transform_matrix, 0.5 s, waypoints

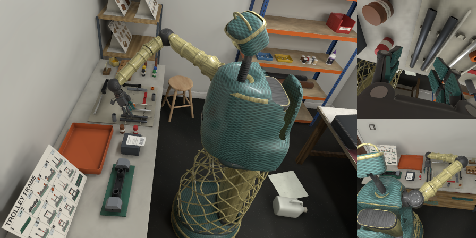R 645 -277 107, -42 0 -91, 1 -100 0, 69. Base. Camera 399 1040 1223, -5 -75 -65, -99 -2 10
matrix: 0.905 0.009 -0.425 0.645 0.008 -1.000 -0.004 -0.277 -0.425 0.000 -0.905 0.107; gripper: 0.069
base: 0.000 0.000 0.000

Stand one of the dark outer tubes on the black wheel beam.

matrix: 0.905 0.009 -0.424 0.644 0.008 -1.000 -0.004 -0.279 -0.424 0.000 -0.905 0.080; gripper: 0.030
